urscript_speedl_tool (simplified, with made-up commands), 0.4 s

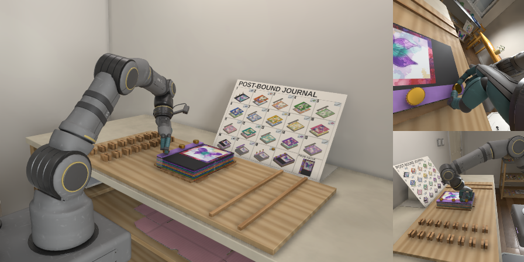R -81 365 993, 0 100 0, 5 0 -100, 8, tips 17 24 91, 16 52 92, 6 38 53. Base. Camera 1254, 1 28 96, 100 -5 0

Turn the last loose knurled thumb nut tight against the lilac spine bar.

speedl(in_tool([0.001, 0.000, 0.000, 0.00, 0.00, -1.70]), a=5)
rq_move(211)
set_thumb([-0.001, -0.012, 0.002])
set_index([-0.002, 0.012, -0.001])
set_middle([0.000, 0.000, 0.000])
set_base([0.000, 0.000, 0.000])
